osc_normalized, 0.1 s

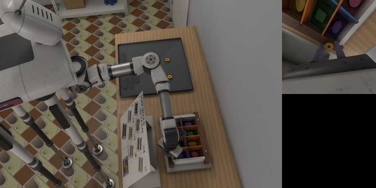R 534 -420 81, 0 0 -100, 48 -88 0, 35. Base. Camera 297 -845 1336, 16 55 -82, 93 -37 -7

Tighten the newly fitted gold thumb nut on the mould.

[0.000, 0.000, 0.000, -0.007, 0.007, 0.247, 0.66, 0.000, 0.000, 0.000]
